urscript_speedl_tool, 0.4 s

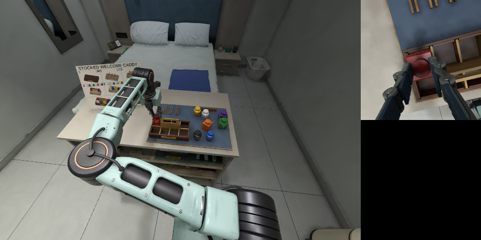R -141 570 525, 2 98 18, 99 0 -11, 30. Base. Camera 1479, 0 76 64, 100 0 0

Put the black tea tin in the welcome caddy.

speedl(in_tool([-0.004, 0.000, 0.023, 0.00, 0.00, 0.00]), a=5)
rq_move(255)
set_base([0.000, 0.000, 0.000])
